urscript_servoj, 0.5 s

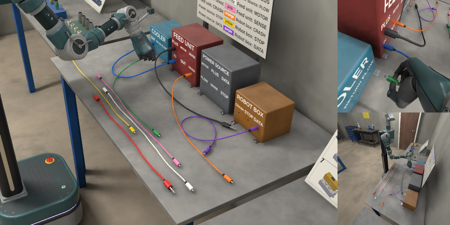R joints 26 12 -29 80 -5 -92 123, 597 -154 39, 35 25 -90, 0 -96 -27, 1, tips 19 35 106, 19 57 108, 7 45 62, -10 44 56, -22 42 51. Torso joints 808. Base. Camera -222 -1772 989, 40 72 -57, 87 -49 0
servoj([0.4504, 0.2158, -0.5011, 1.3960, -0.0909, -1.6001, 2.1388])
rq_move(253)
set_thumb([0.019, 0.035, 0.106])
set_index([0.019, 0.057, 0.108])
set_middle([0.007, 0.045, 0.062])
set_ring([-0.010, 0.044, 0.056])
set_little([-0.022, 0.042, 0.051])
set_torso([0.808])
set_base([0.000, 0.000, 0.0000])

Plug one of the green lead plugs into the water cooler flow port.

servoj([0.5226, 0.1995, -0.4999, 1.2818, -0.0523, -1.5439, 2.0573])
rq_move(255)
set_thumb([0.020, 0.045, 0.101])
set_index([0.021, 0.047, 0.103])
set_middle([0.007, 0.046, 0.062])
set_ring([-0.010, 0.044, 0.055])
set_base([0.000, 0.000, 0.0002])
